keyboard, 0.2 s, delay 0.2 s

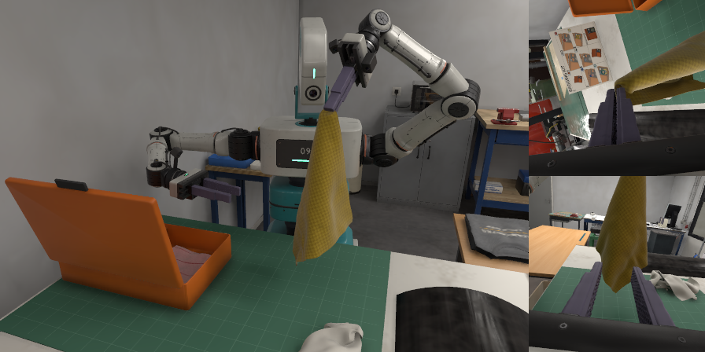R -97 416 991, 91 9 -41, -42 0 -91, 44. L 149 155 867, -47 67 -57, 36 74 57, 2. Base. Camera 629, 0 34 94, 100 1 0

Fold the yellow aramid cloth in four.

L> z3
